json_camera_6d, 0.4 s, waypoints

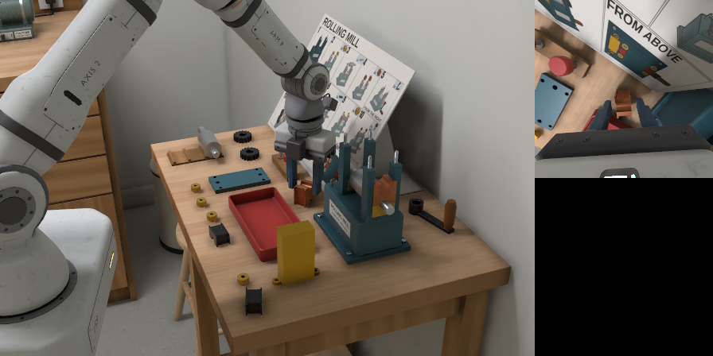R 74 14 1314, 3 87 49, 85 24 -47, 44. Base. Camera 1551, -3 -87 -49
{"arm": {"position": [0.074, 0.014, 1.314], "rotation": [0.528, -0.432, 0.731, 0.849, 0.242, -0.470], "gripper": 0.044}, "base": [0.000, 0.000, 0.000]}

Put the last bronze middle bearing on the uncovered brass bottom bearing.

{"arm": {"position": [0.075, 0.018, 1.316], "rotation": [0.540, -0.424, 0.727, 0.841, 0.244, -0.482], "gripper": 0.004}, "base": [0.000, 0.000, 0.000]}
